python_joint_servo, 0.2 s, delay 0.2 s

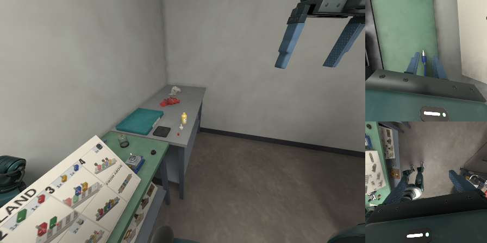R joints -11 139 39 86 -41 108 -154, 366 -311 1400, 0 0 -100, 0 -100 0, 110. L joints 83 63 -120 60 -99 77 144, 386 628 899, -33 38 -86, 65 75 8, 33. Torso joints 489. Base. Camera 117 -11 1436, 83 -11 -55, -13 -99 0
right.servo_j([-0.185, 2.423, 0.678, 1.496, -0.712, 1.893, -2.681])
right.gripper.move(0.110)
left.servo_j([1.446, 1.101, -2.091, 1.049, -1.723, 1.341, 2.507])
left.gripper.move(0.033)
torso.move(0.489)
base.move(0.000, 0.000, 0.000)

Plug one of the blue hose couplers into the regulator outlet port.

left.servo_j([1.353, 1.043, -2.082, 0.964, -1.694, 1.271, 2.499])
left.gripper.move(0.030)
